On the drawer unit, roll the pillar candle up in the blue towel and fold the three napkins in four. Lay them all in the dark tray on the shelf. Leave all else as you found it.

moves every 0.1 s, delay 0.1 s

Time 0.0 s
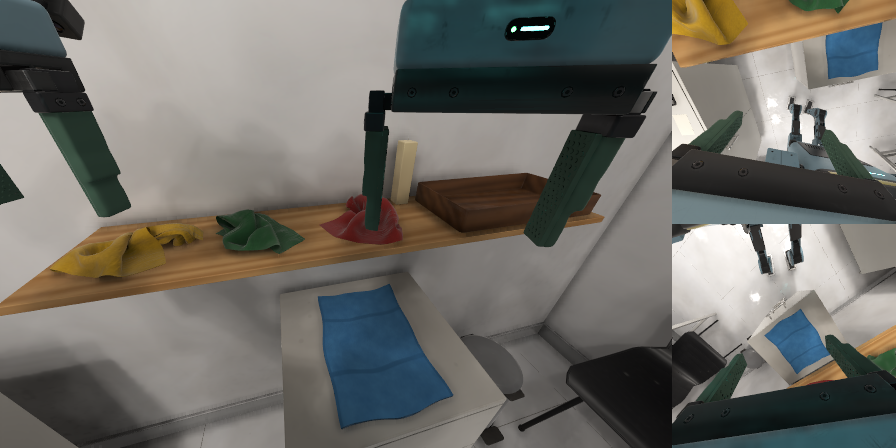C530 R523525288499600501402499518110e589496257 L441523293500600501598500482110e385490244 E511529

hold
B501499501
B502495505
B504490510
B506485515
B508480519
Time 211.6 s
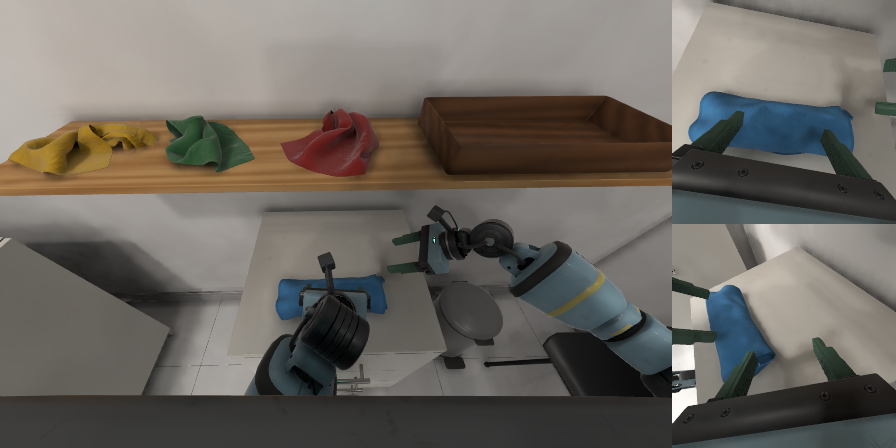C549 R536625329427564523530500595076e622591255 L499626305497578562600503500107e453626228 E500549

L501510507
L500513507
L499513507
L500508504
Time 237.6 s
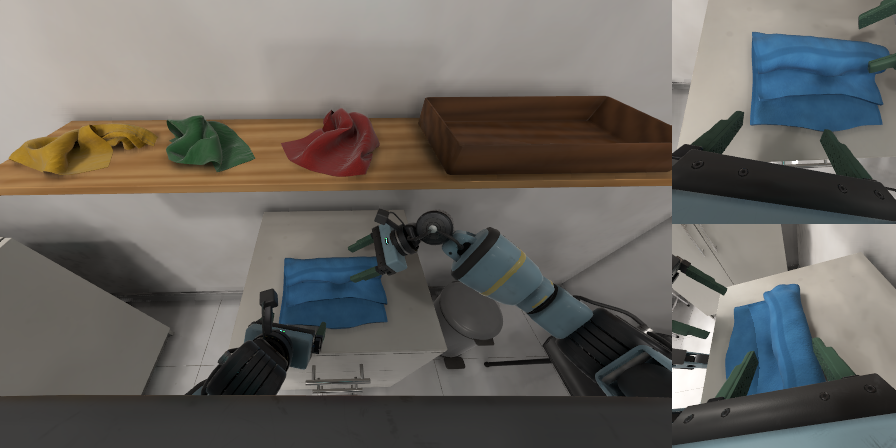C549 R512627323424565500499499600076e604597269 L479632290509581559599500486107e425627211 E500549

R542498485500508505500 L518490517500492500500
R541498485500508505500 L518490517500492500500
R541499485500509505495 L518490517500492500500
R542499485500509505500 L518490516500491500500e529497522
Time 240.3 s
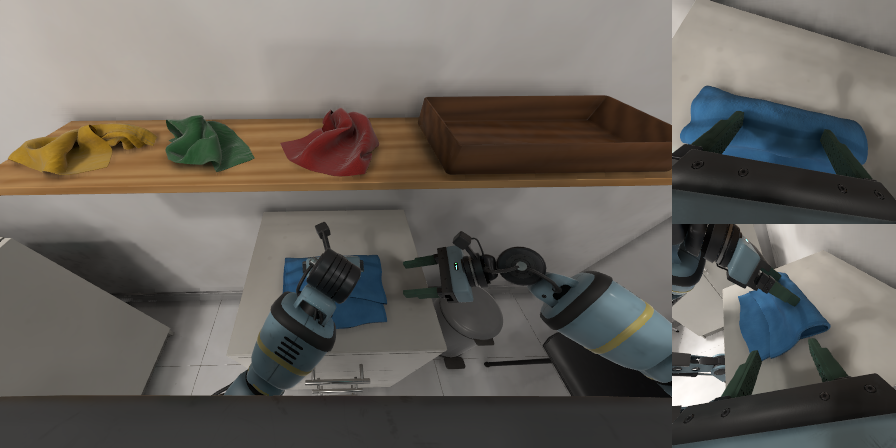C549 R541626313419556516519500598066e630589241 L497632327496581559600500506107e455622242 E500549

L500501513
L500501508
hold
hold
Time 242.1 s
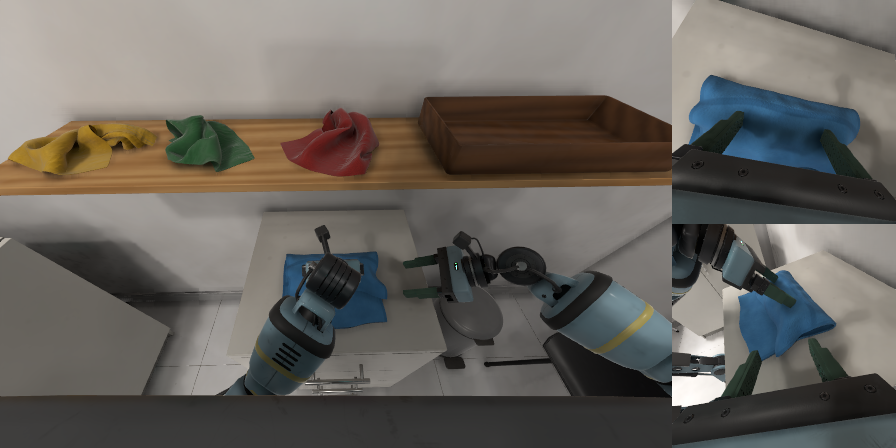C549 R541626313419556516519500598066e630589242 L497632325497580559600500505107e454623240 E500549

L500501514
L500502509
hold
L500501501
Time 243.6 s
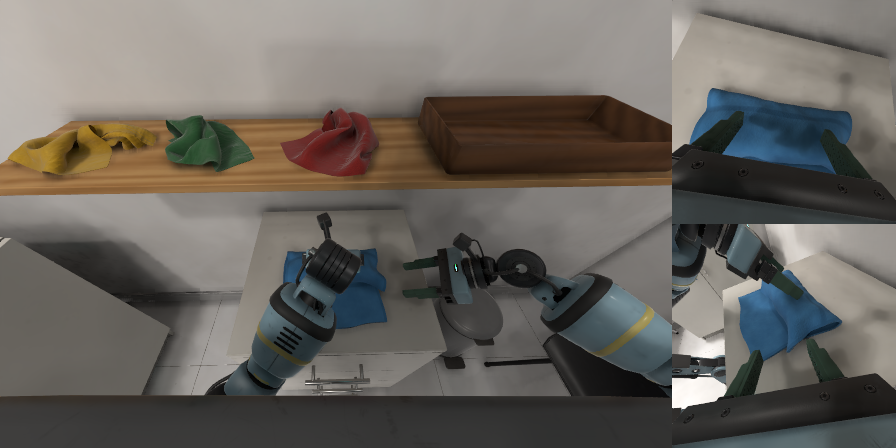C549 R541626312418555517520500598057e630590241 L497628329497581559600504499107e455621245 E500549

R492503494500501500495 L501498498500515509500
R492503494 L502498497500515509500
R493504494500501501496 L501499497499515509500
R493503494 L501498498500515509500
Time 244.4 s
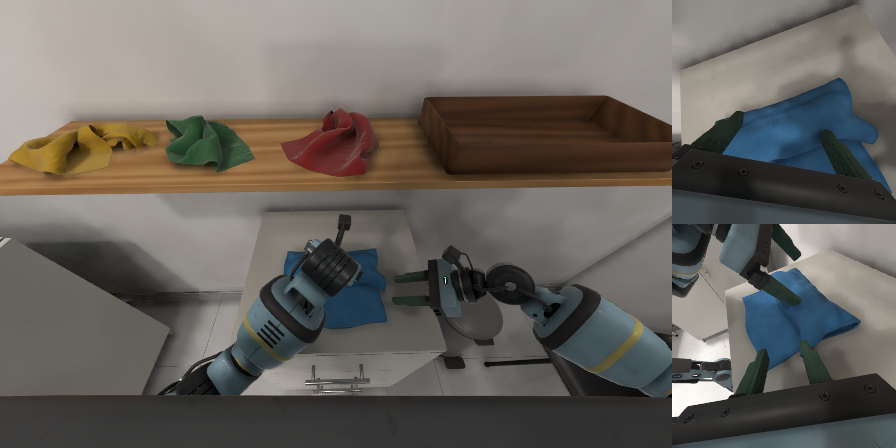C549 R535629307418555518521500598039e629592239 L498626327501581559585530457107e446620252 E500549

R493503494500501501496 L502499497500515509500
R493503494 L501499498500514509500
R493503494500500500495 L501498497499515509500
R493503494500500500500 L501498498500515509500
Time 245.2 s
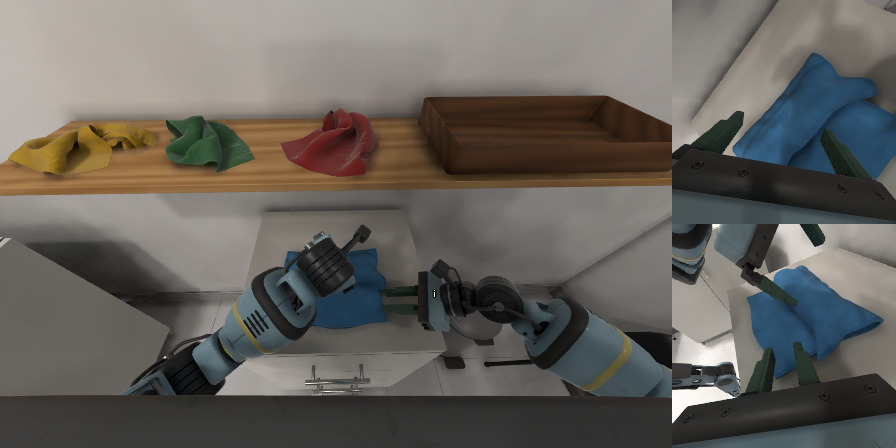C549 R528632301418554519523500597021e628594237 L499625324506582557548548426107e438616259 E500549

R493503494500501500496 L501498498500515509500
R492503494500501500500 L501498497500515509500
R493503494500501500496 L501498497500515509500
R493503494 L501499497499514509500
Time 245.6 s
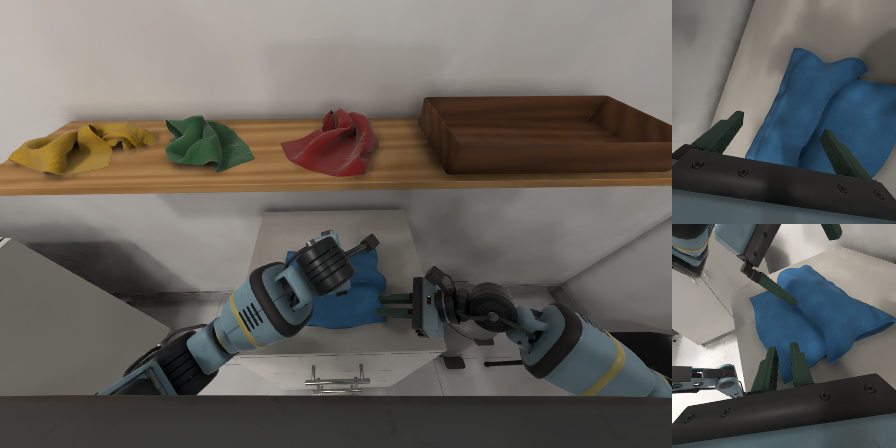C549 R525633299418553520524500597013e627596236 L500624323507583555519553417107e434613264 E500549

R492504495500500501495 L501500498499513508495
R485508495 L500507501495509505500
R478512496500500500497 L500515504491503501495
R474514496 L500519505488500499495
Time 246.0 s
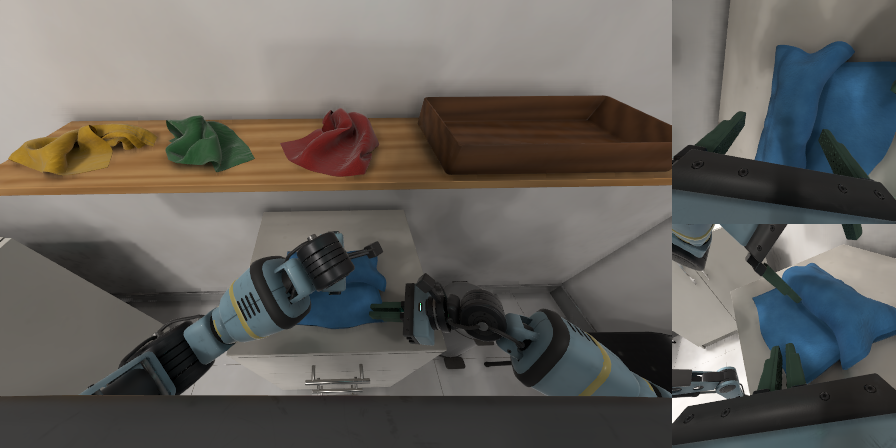C549 R518637296417553520524500597000e623601236 L500627324508588548505547412100e433611267 E500549

R476514497 L500519504488500499495
R485511498 L500516503489500499495
R493508499 L500514502489500499495
R498506500 L501512501488500500500
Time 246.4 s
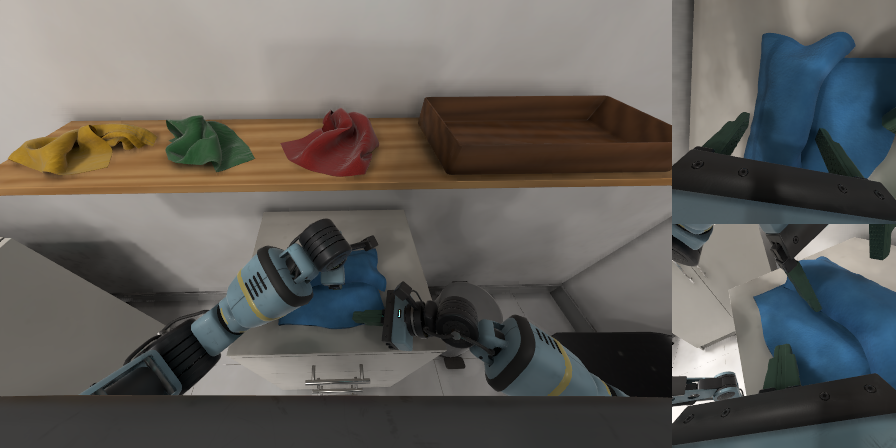C549 R511642295418553520524500597000e617607237 L500635325509594531505531405090e435610268 E500549

R499506500 L500511501489500500500
R499504500 L500507501494500500500
L500503500
hold
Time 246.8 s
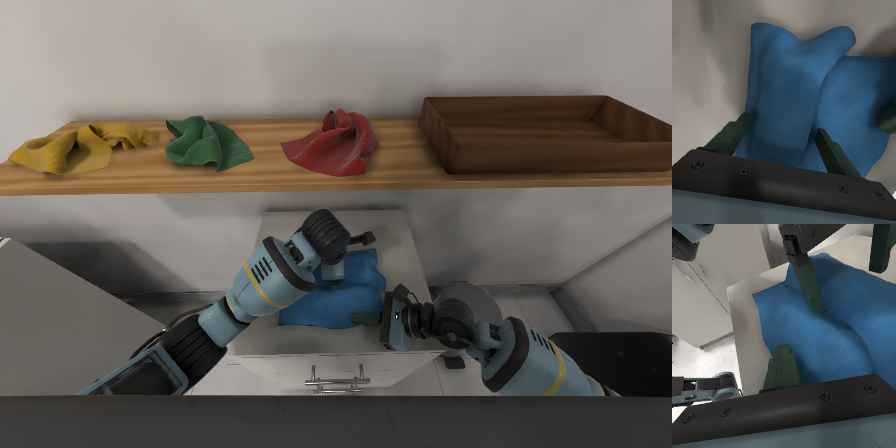C549 R511643295418553520524500597000e616607236 L500638325509597522505521402090e437609269 E500549

hold
L500501501499500500495
L500502501
L500502501499500500495
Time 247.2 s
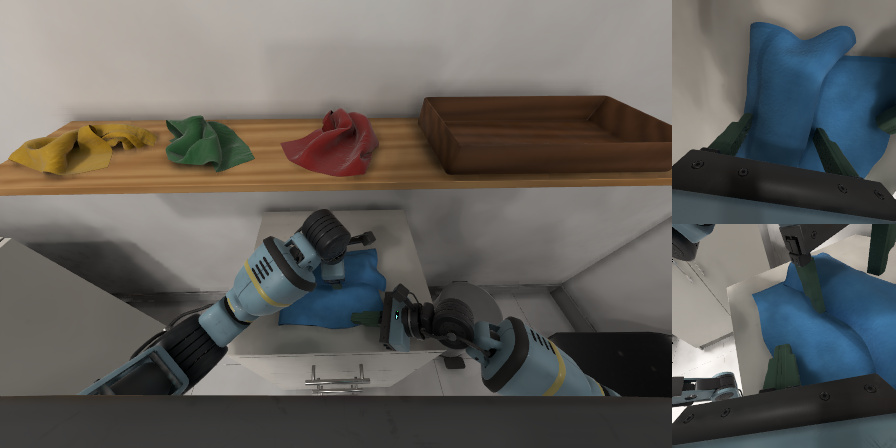C549 R511643295418553520524500597000e616607236 L500638325509597521505520402085e438609269 E500549

R500502500 L500503501499500500500
L500502501499500500495
L500501501499500500500
L500501501499500500495
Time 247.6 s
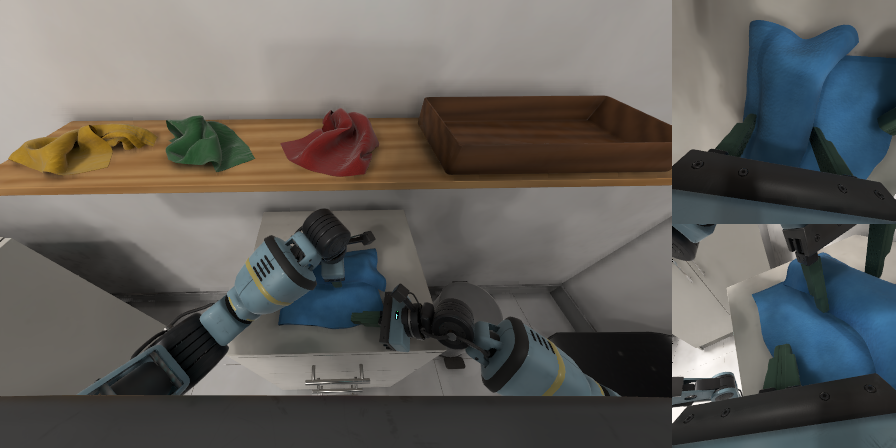C549 R511643295417553521524500597000e616607236 L500639326509598520505519402075e438609269 E500549

L500502500499500500500
L500501500499500499495
hold
L499500500500500500495
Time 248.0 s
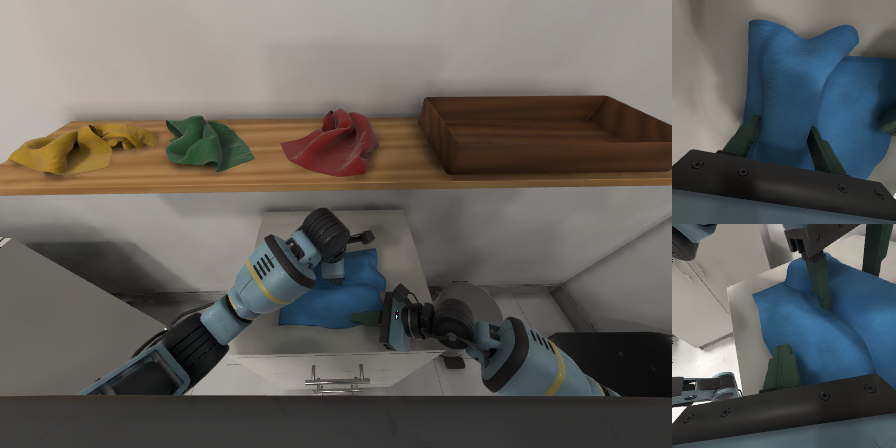C549 R511643295417553521524500597000e616607236 L500639326510598518505518402065e438609269 E500549

hold
L500500500500500500495
hold
L500500500500500500495
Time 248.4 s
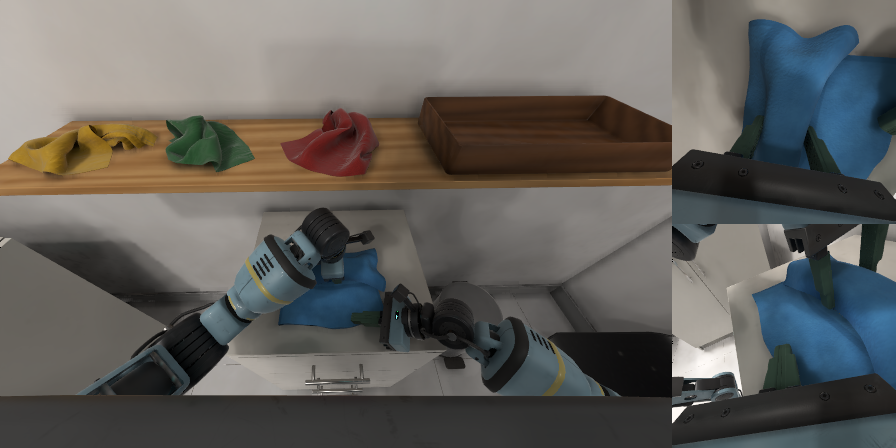C549 R511643295417553521524500597000e616607236 L500639326510598518505518402055e438609269 E500549

hold
L500500500500500500495
hold
L500501501500500500495
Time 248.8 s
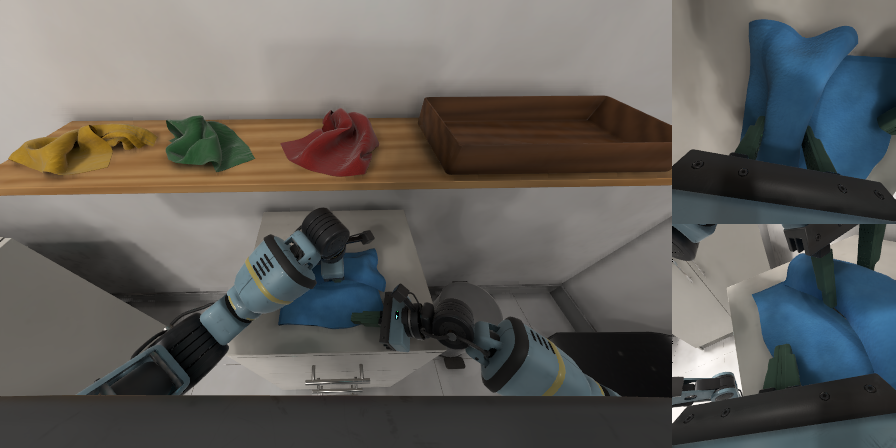C549 R511643295417553521524500597000e616607236 L500639326510598518505518402048e438609269 E500549

L500501501
hold
hold
L500501501500500500495
hold
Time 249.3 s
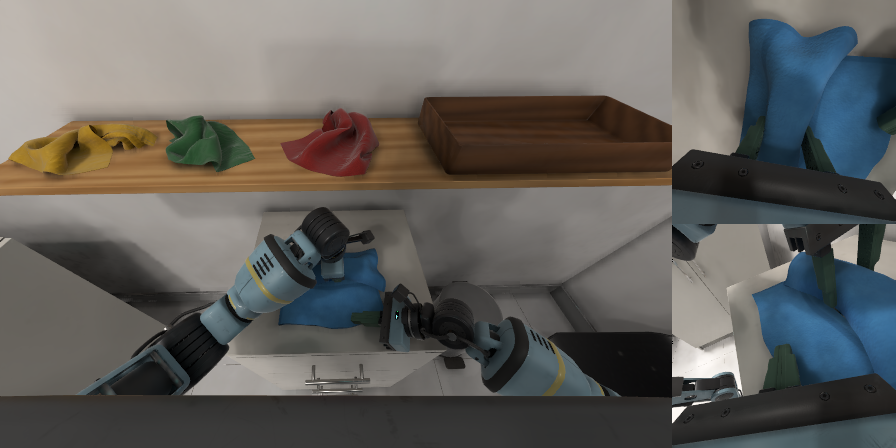C549 R511643295417553521524500597000e616607236 L500639326510598518505517402047e438609269 E500549

L500500501501500500504
hold
L500501500
hold
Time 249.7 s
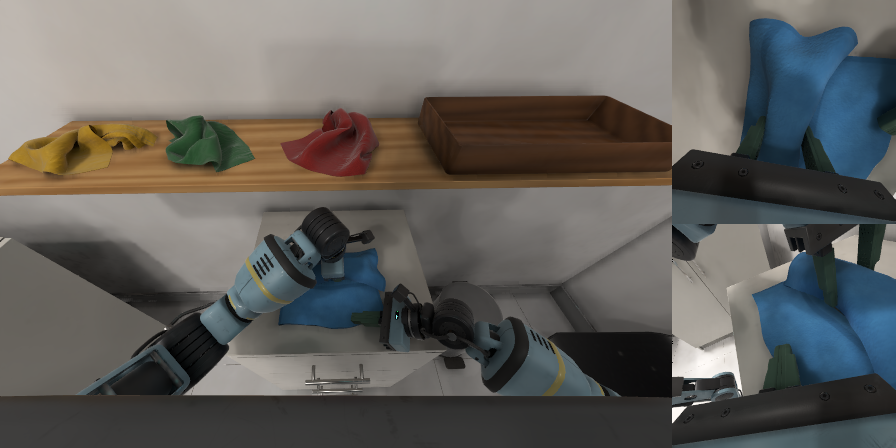C549 R511643295417553521524500597000e616607236 L500639326510598518505518402046e438609269 E500549

hold
hold
L500494499505500501500
L500487498511500501500
L500486503515500500500
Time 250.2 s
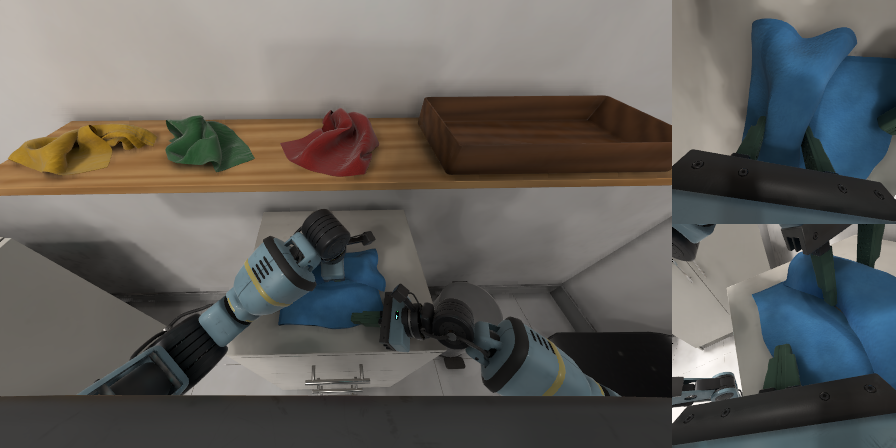C549 R511643295417553520524500597000e616607236 L500638325509597523505523403045e438609269 E500549

L500488509516500500500
L500491513516500501500
L501493514516500501500
L500495515517500501500
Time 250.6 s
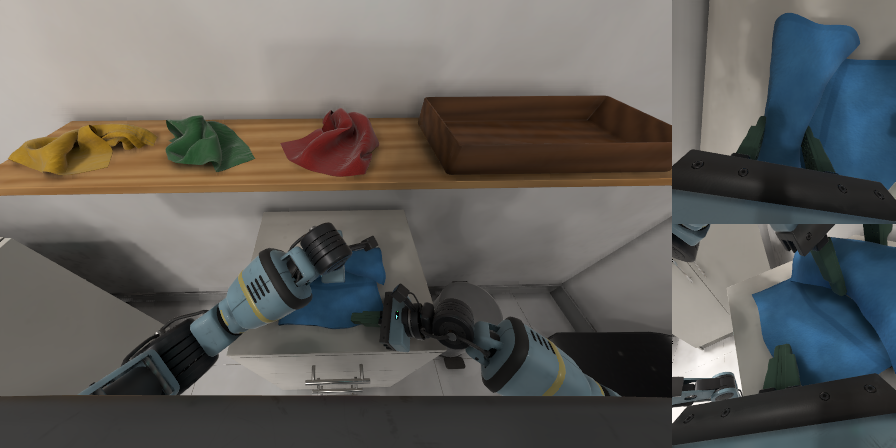C549 R511643295417553520524500597000e616607236 L500633329508589545505545411045e434611267 E500549

L500498514517500501500
L500500512516500501500
L500501510516500501500
L500502507516500500500
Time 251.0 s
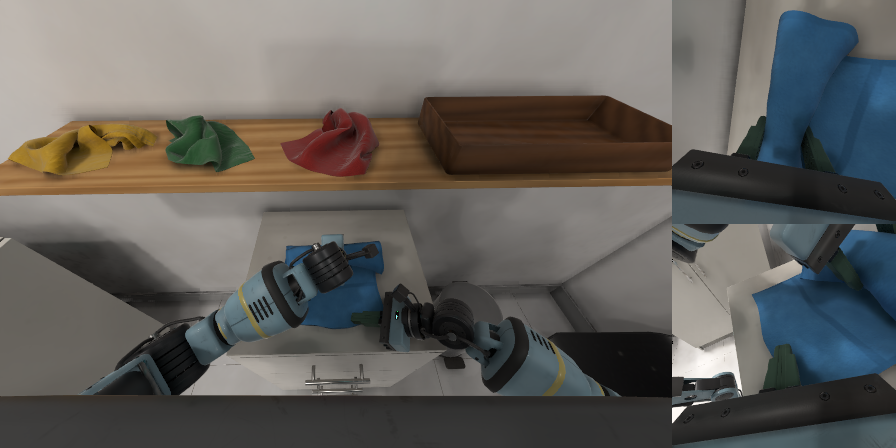C549 R511643295417553520524500597000e616607236 L500633335506575566504566425045e431612266 E500549

L500503504516500500500
L499503502516500501500
L500503500516500501500
L500502499510500500500e496502495
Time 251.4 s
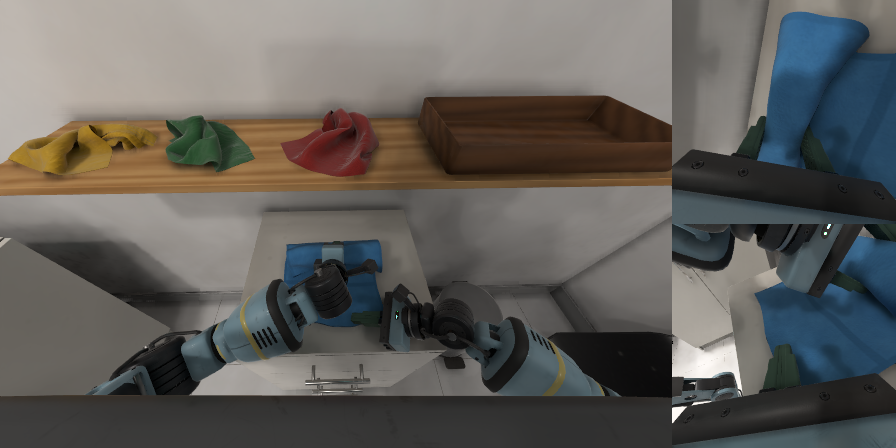C549 R511643295417553520524500597000e616607236 L500634337506555583503583445045e427615260 E500549

hold
hold
hold
hold
L500493500507500501500
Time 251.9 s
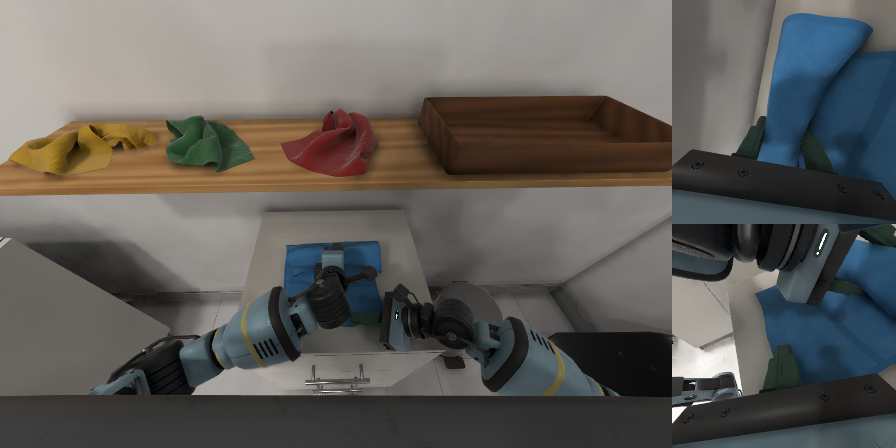C549 R511643295417553520524500597000e616607236 L500635336506553585503585447045e426615260 E500549

L500488500514500501500
L500487499517500501500
L500488499516500501500
L499492499514499501500
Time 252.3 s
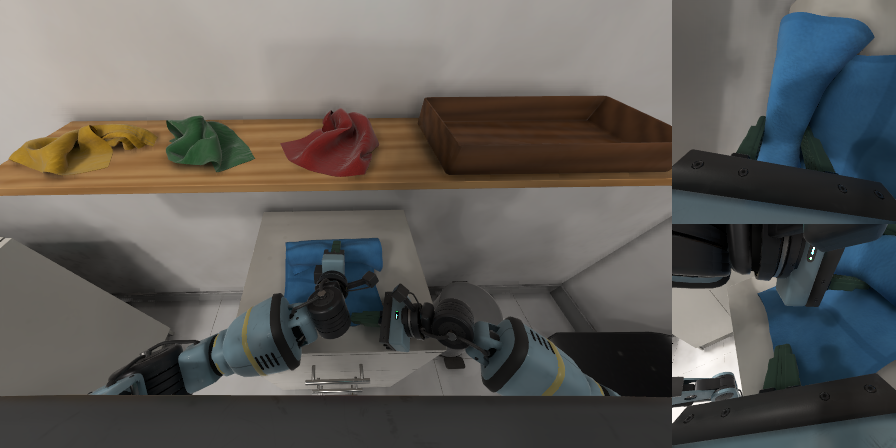C549 R511643295417553521524500597000e616607236 L500631336506539592502592461046e425616258 E500549

L499495498511499500500
L500497499506500500500
hold
hold
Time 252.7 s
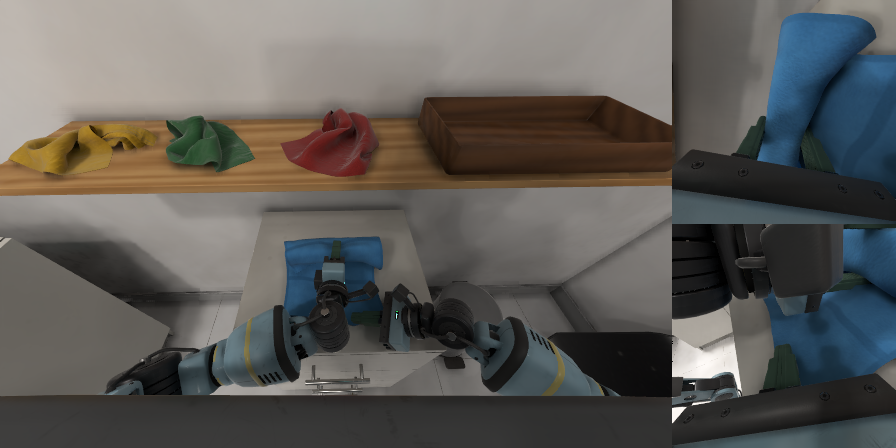C549 R511643296417552521524500597000e616607236 L500629335505524597501597476046e425617256 E500549

hold
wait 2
L500505502498500500500
L500510502495500500500
L500513501493500500500
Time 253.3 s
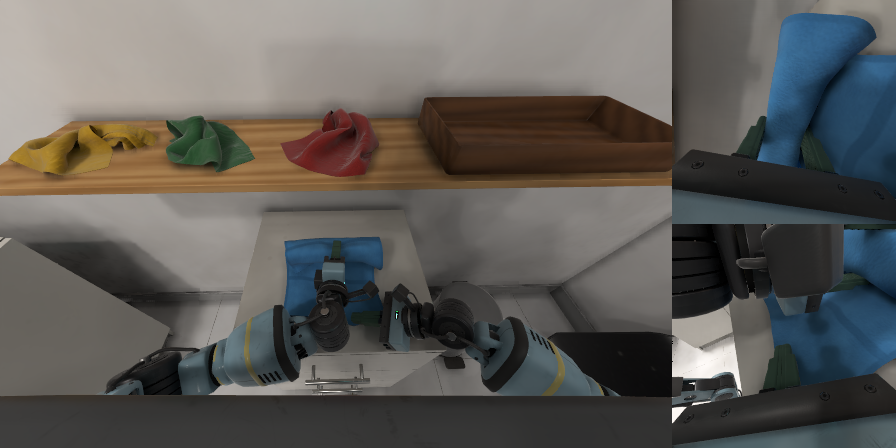C549 R511643296417552521524500597000e616607236 L500630336505526596501597474046e425617256 E500549

L499513500492499500500
L499512499491499499500e501499504
L500510499492500499500
L501507499495501500500
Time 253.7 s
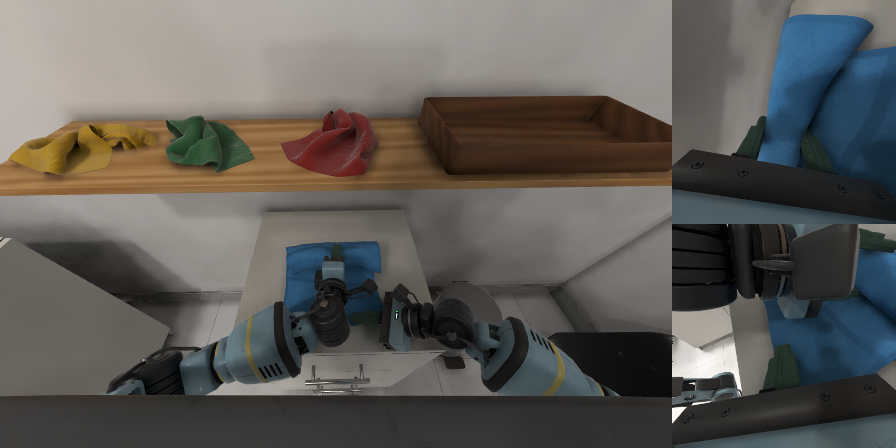C549 R511643295417552521524500597000e616607236 L500635336505537593502593462045e425617257 E500549

L500504500
L500502500
hold
hold
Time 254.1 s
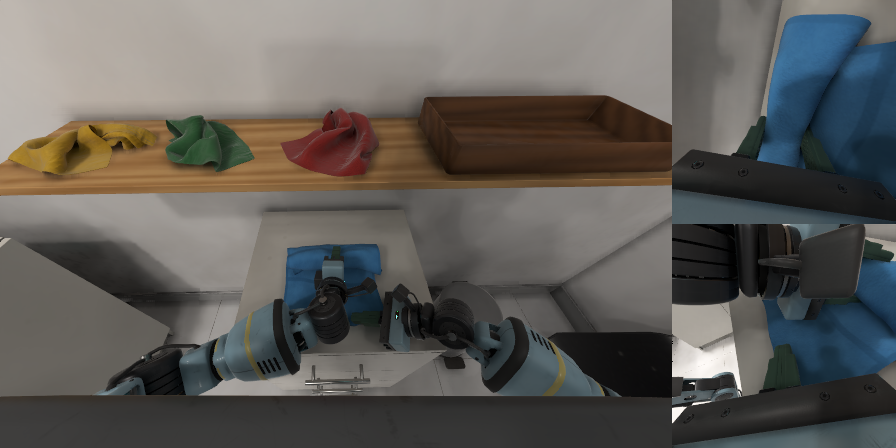C549 R511643295417552521524500597000e616607236 L500637335506542591502591458045e425616257 E500549

R506495499500500499511 L500500501496499500500
R512488500500500499522 L500500502492499500500
R514484501 L500499502491500500500
R514484503500500500512 L500498502492500499500
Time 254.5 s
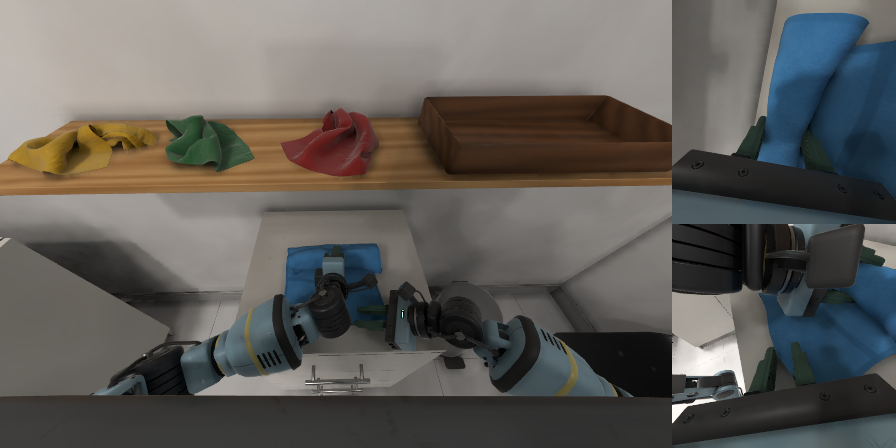C549 R514640295418553521524500597022e618605236 L500637336505548587503587451045e426616258 E500549

R520485513499501499500 L500497502495500499500
R525486523499501497511e513481512 L501497502
R528487528499501496500 L501497502
R528487528499502495511 L500497502500500500510
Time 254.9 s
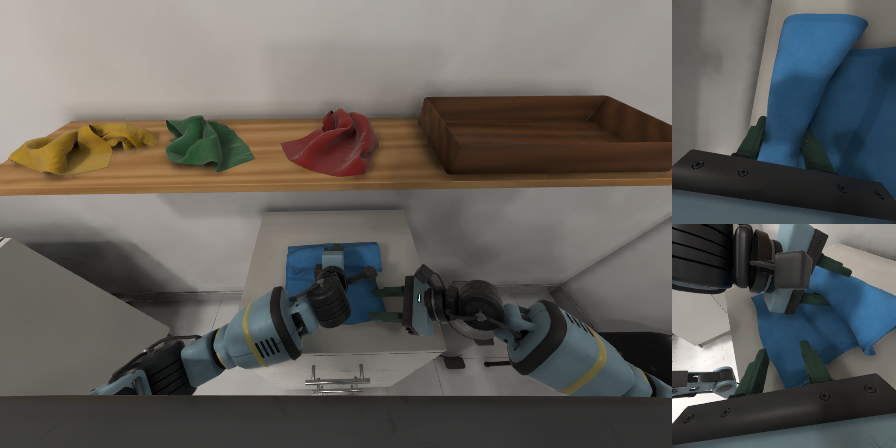C549 R525633304420556521526500597044e625597240 L500636337506554584503584446045e427615260 E500549

R528487528499502495500 L500497501500500500505
R528487528499502496511 L500496501500500500519
R528487528498502496500 L500498501
R527487526499501496500 L500498502
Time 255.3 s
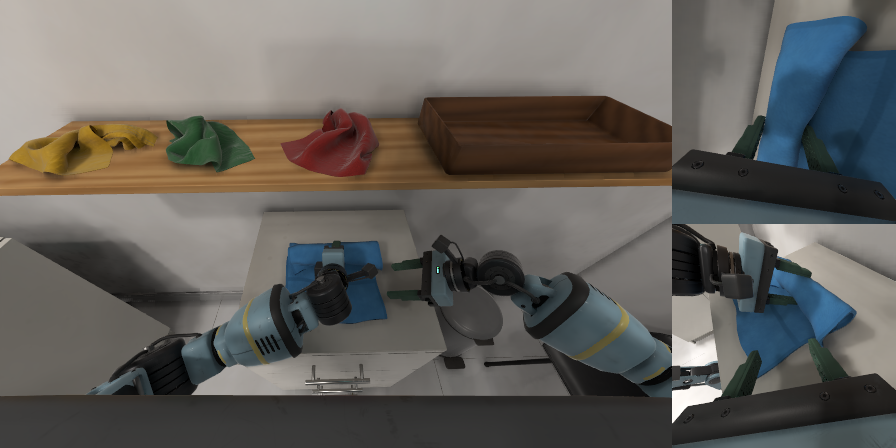C549 R535628315424561523529500596066e627593244 L500635338506554584503584446059e427615261 E500549

R517492516500501497500
R506498506
hold
R499500500
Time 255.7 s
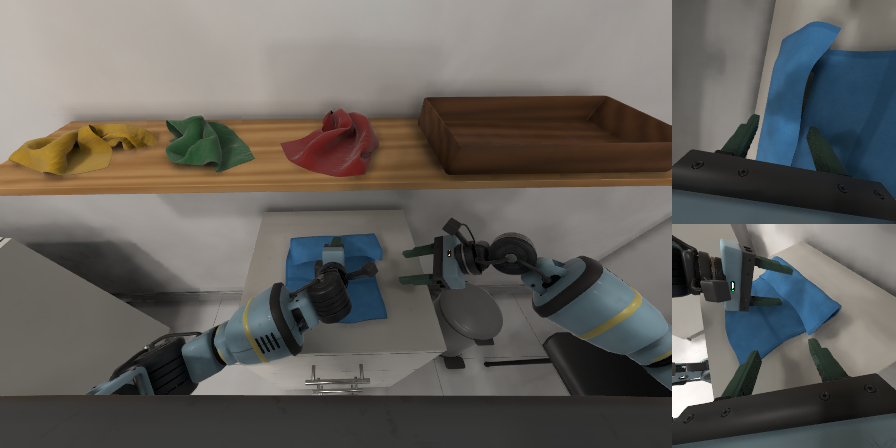C549 R541625321427564523530500595066e628589247 L500635338506554584503584446067e427614261 E500549

hold
hold
hold
L499501464500500501507
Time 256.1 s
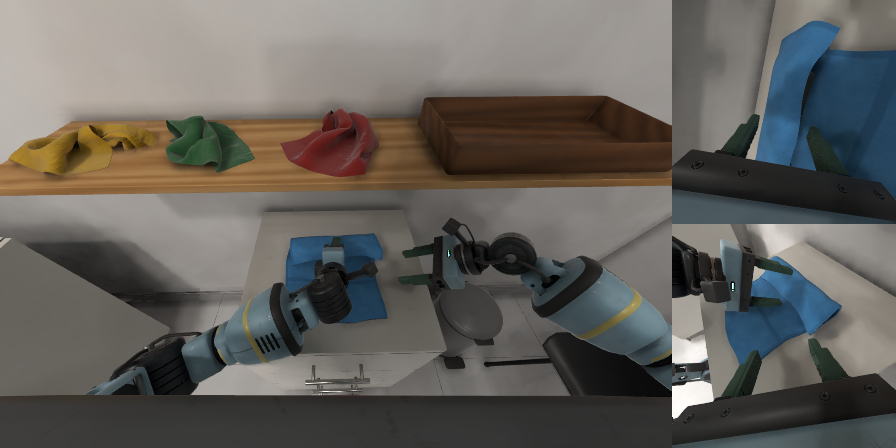C549 R541625321427564523530499595066e628589247 L500635338506554584503584446067e427614261 E500549

L499501433
L500500447
L500501480500500500500
L500501498
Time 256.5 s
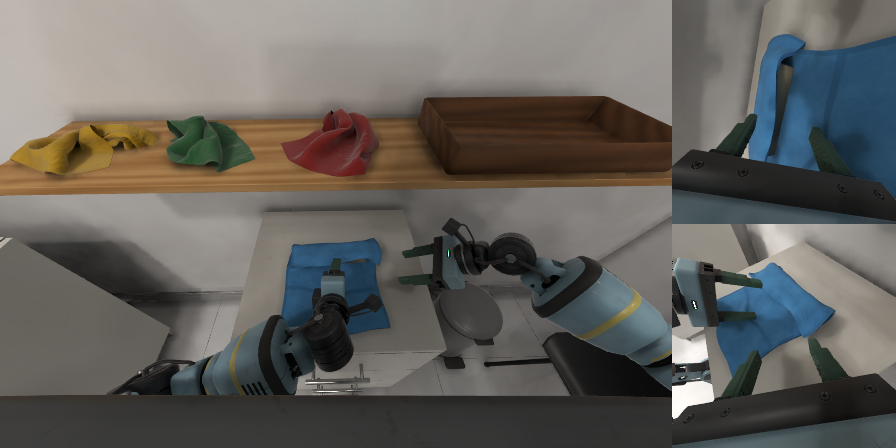C549 R541625321427564523530499595066e628589247 L500635319506554584503584446073e424619252 E500549

hold
hold
hold
hold
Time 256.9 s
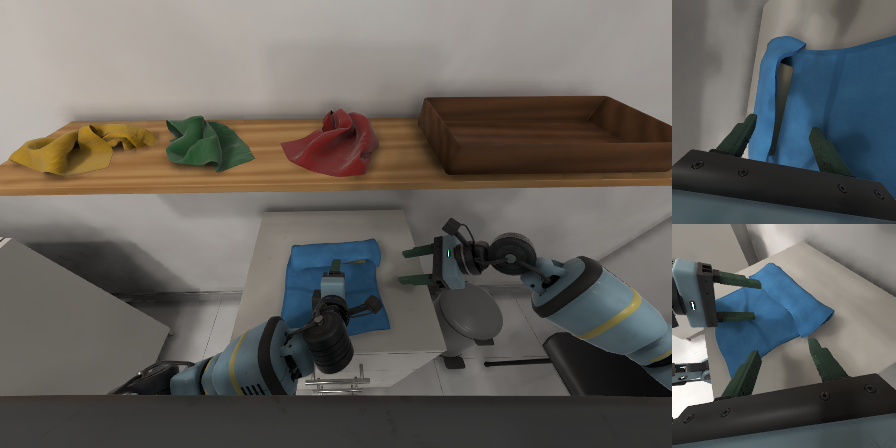C549 R541625321427564523530499595066e628589247 L500635319505554584503584446073e424619251 E500549

hold
L500495503494500499507
L500488506488500499514e506494516
L500486507485500499500
L500485507485500500506
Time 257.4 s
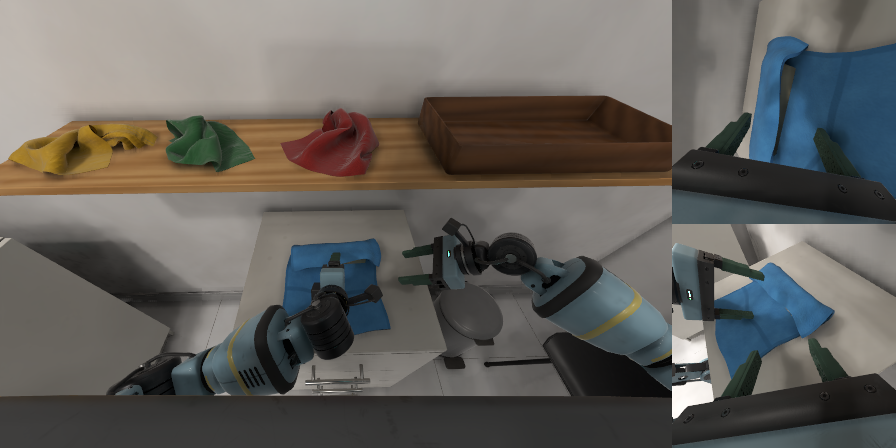C549 R541625320427564523530500595066e628589246 L500631321506565575504575434087e426617256 E500549

L501484507485500500500
L501485506487500499500
L500491503492500499500
L500497501
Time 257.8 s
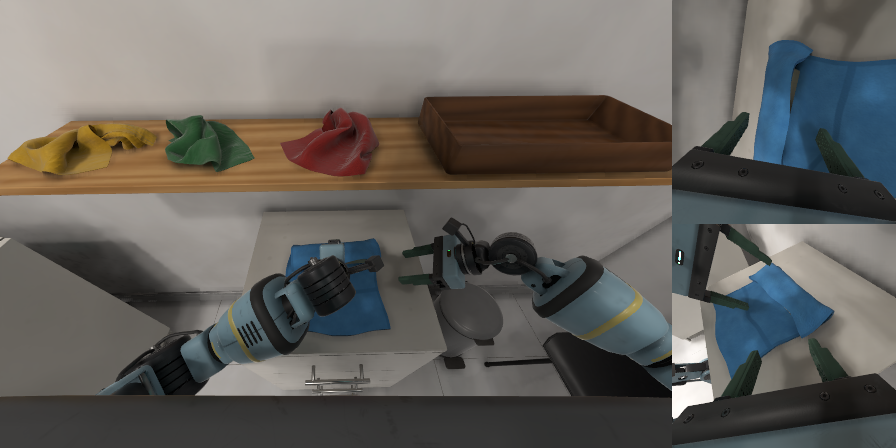C549 R541625320427564523530499595066e628589246 L500625323507578562504562422093e431614262 E500549

hold
L500500500500500500500
hold
L499501503499500500500
L499505513494500500500
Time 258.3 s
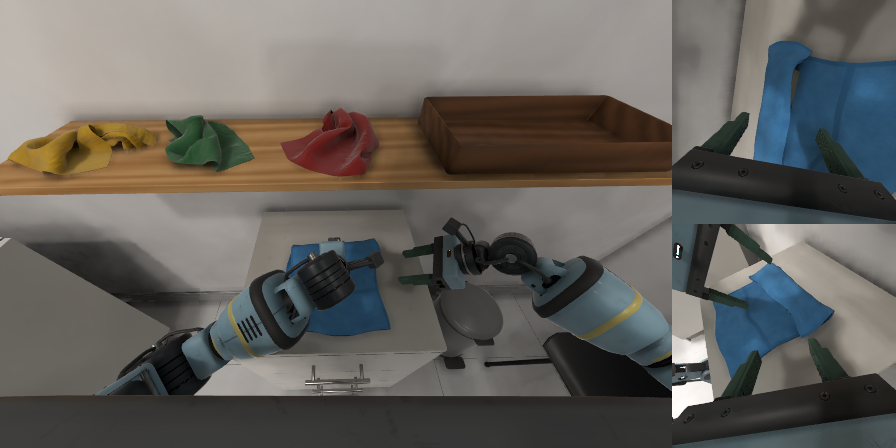C549 R541625320427564523530499595066e628589247 L500625323507578562504562421093e431614262 E500549

L500509524489500500500
L501510530487500499500
L501511529486500499495
L500511518487500499500
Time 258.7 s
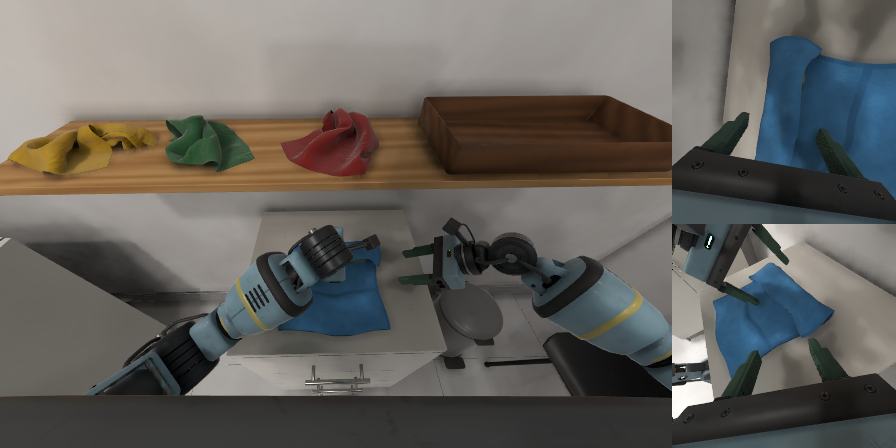C549 R541625320427564523530499595066e628589246 L500628332507586551505550414093e435611267 E500549

L500512507488500499496
L500512502489500499500
L500512501489500500496
L500511501488500500500
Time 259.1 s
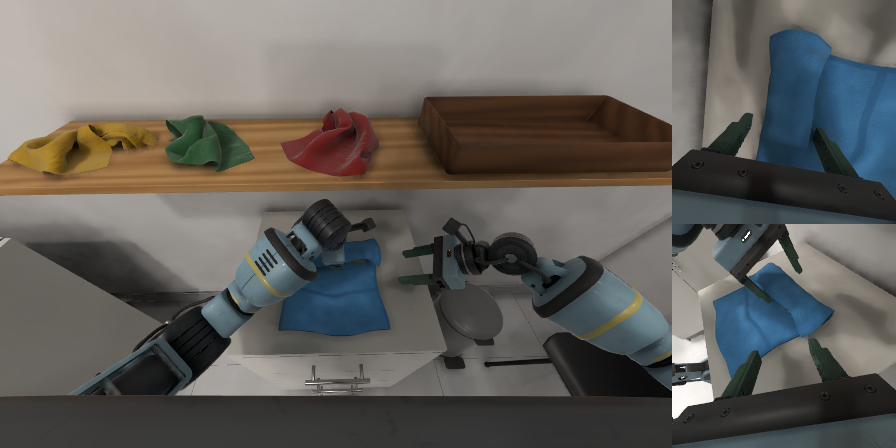C549 R541625320427564523530499595066e628589247 L500634337509594533505533406084e439607272 E500549

L500508500488500499500
L499505500492500499500
hold
hold
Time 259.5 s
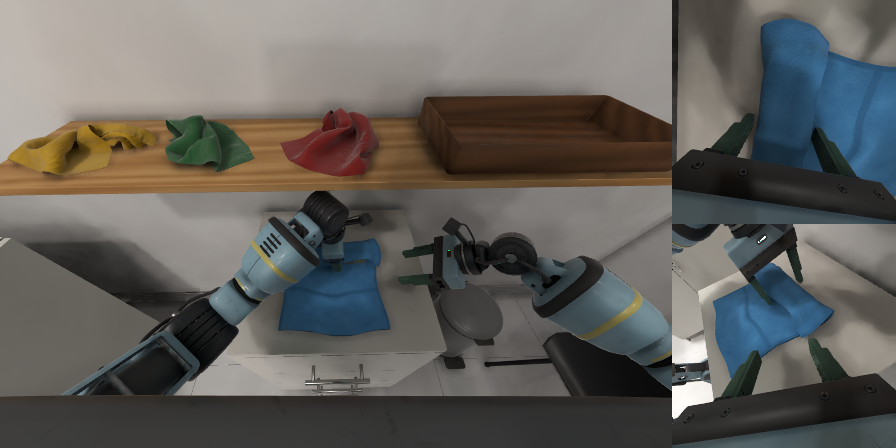C549 R541625320427564523530499595066e628589246 L500638337510598518506517402080e443604274 E500549

hold
L500500500500500500495
L500500501
L500500501500500501496
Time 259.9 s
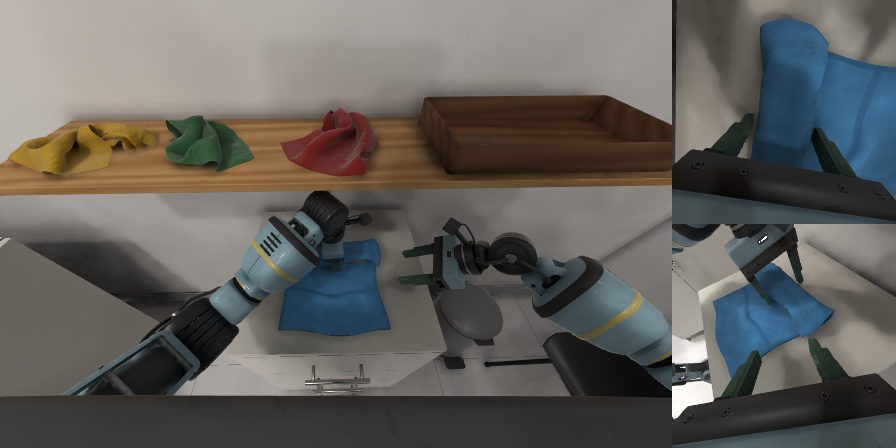C549 R541625320427564523530499595066e628589247 L500637337510598518506517402075e443604274 E500549

hold
hold
L500500500500500500495
hold
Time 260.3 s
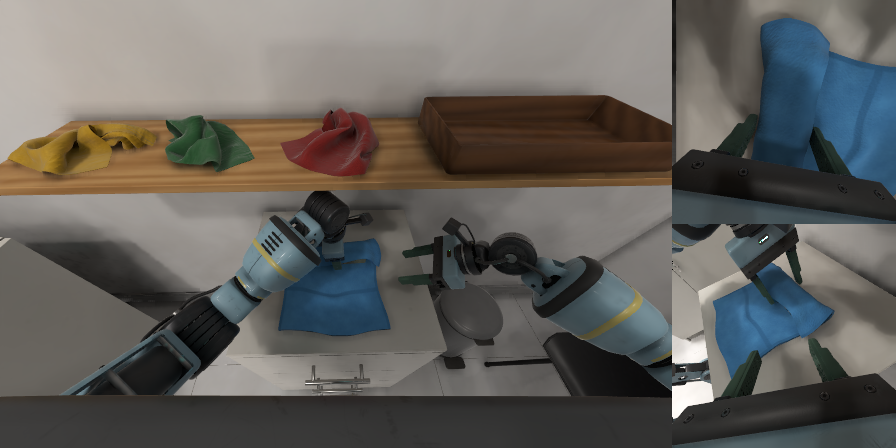C549 R541625320427564523530499595066e628589247 L500637337509598518505517402072e443604275 E500549

L500500500500500500496
hold
hold
hold
L500500500500500500495
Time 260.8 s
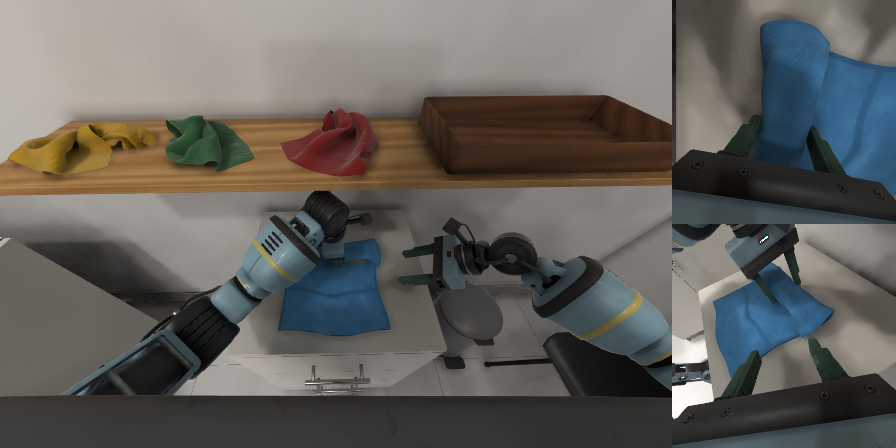C549 R541625320427564523530499595066e628589247 L500637337509598518505517402063e443604275 E500549

hold
L500500500500500500497
hold
L500500500500500500495
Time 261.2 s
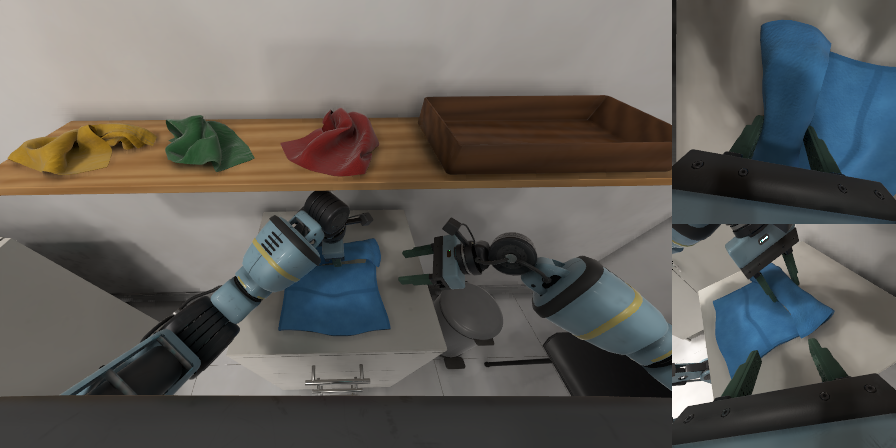C549 R541625320427564523530499595066e628589247 L500637337509598518505517402055e443604275 E500549

hold
L500500501500500500497
hold
L500500500
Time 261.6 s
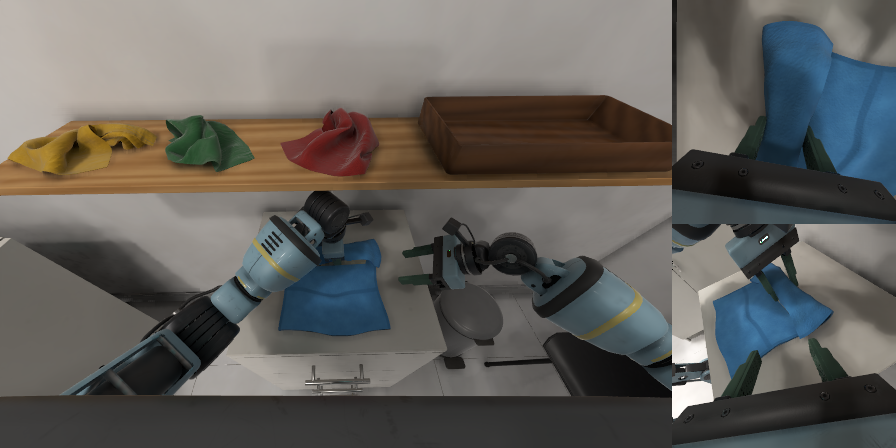C549 R541625320427564523530499595066e628589247 L500637338509598518505517402048e443604275 E500549

L500500500500500500495
hold
L500500500500500500495
hold
L500500500500500500495
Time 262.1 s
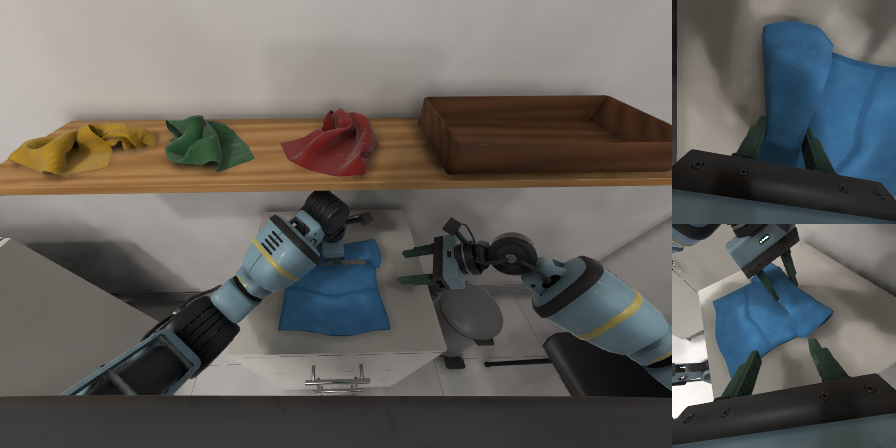C549 R541625320427564523530499595066e628589247 L500637338509598518506517402045e443604275 E500549

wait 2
L500498499507500500500
L500496497513500500500
L499496496516500501500
L499497496516500501500
